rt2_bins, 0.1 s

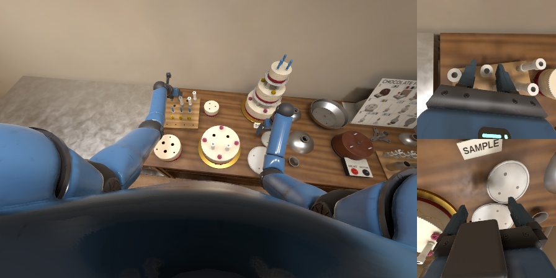R 515 -300 110, 0 0 -100, 0 -100 0, 94. L 774 299 108, 61 -14 -78, -21 -98 1, 44. Base. Camera 91 7 854, 42 5 -90, 11 -99 0

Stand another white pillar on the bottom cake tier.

0 128 128 128 128 128 128 0 128 128 127 128 128 128 205 128 128 128
